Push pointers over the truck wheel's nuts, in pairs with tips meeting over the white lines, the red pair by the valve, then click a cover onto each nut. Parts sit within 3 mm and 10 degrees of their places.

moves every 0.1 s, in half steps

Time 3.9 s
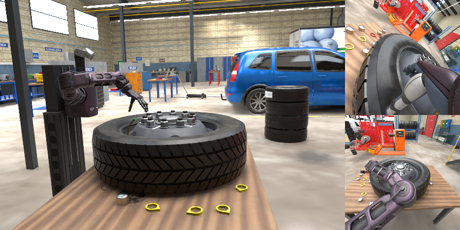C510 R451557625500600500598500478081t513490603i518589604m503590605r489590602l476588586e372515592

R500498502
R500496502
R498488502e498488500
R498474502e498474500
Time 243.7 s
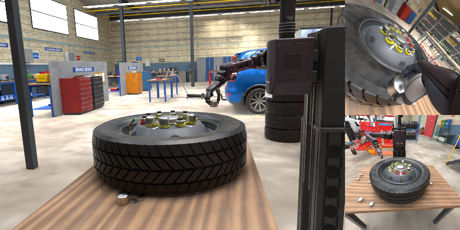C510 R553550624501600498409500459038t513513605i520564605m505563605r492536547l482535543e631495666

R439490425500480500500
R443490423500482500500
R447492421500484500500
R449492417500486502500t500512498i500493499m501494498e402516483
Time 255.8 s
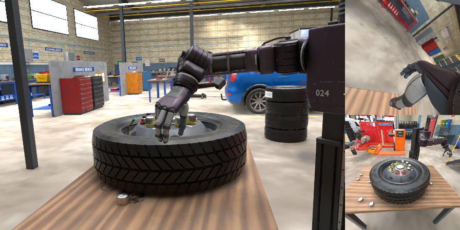C510 R498541415487599509439499421059t512504604i520575605m505575605r492534556l482533550e520501497

R443510585502530502500e529490556
R443510583502530502500
R441510587502532502500
R439514587502532500500
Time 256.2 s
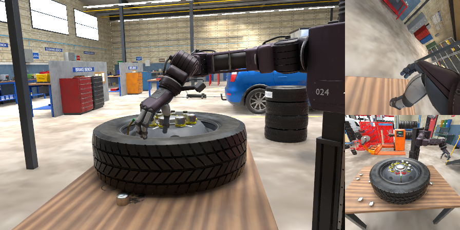C510 R486543432489599512423499436059t512504604i520575605m505575605r492534556l482533550e525499507

R437516589500534500500
R445516579500530500500
R457514562500524502500
R470510542500518502500
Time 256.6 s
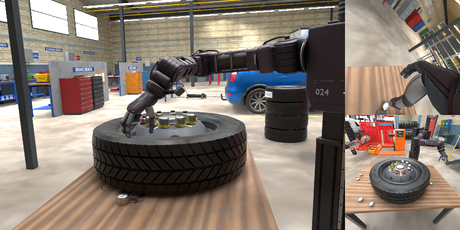C510 R474547448492599514412500453059t512504604i520575605m505575605r492534556l482533550e529499513

R480506528500512502500
R490504512
R498502504502502500500
hold
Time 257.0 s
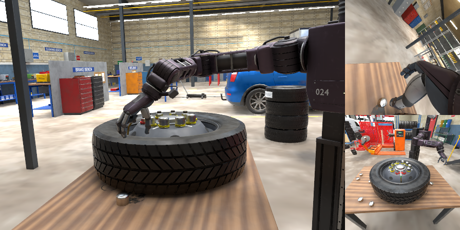C510 R471548452492599515409499458059t512504604i520575605m505575605r492534556l482533550e530499514

hold
R502498498
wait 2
R500498496
hold
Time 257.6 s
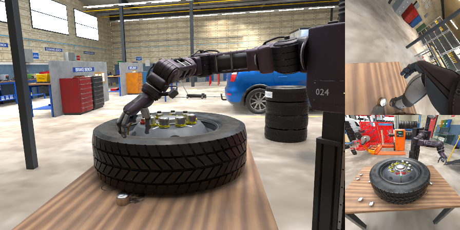C510 R471548452492599515409499458059t512504604i520575605m505575605r492534556l482533550e530499514

hold
hold
R498488504500502500500
R492478512500506500500
R480480528500512502500
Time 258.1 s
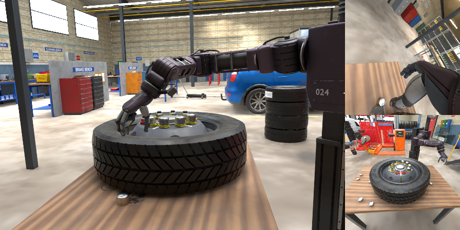C510 R471546452492599515409499458059t512504604i520575605m505575605r492534556l482533550e530499514

R468492544502520502500
R465516556502528500500
R467540560502532500500
R473566554504534500500
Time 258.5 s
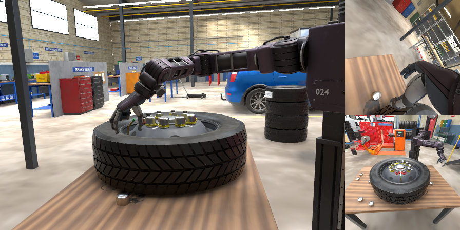C510 R463548463495598517403500476059t512504604i520575605m505575605r492534556l482533550e531499515

R474584542504534500500
R476594528504532500500e482524472
R476598522502530502500e478524466
R478598518502528502500e478534460
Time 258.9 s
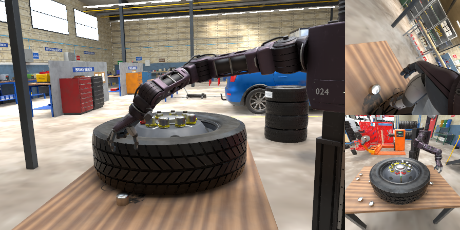C510 R458567471500598520400500498059t512504604i520575605m505575605r492534556l482533550e527504510

R480600514504526500500e478544452
R482602512504524500500e479550446
R482600508504522502500e481552442
R488588506502516502500
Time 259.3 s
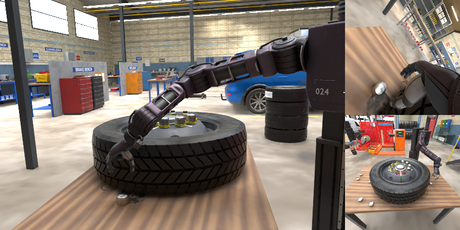C510 R454587474504598521401500516059t512504604i520575605m505575605r492534556l482533550e523513499

R492572504502512502500
R498550502
R500534500
R502520498500500500500
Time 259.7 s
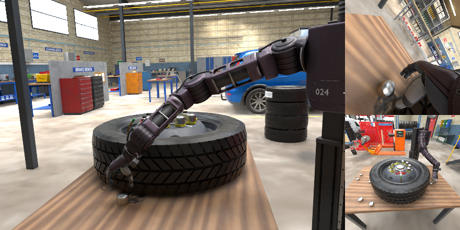C510 R453599475505597522402500521059t512504604i520575605m505575605r492534556l482533550e522520493

R502510500
R502504498
hold
hold
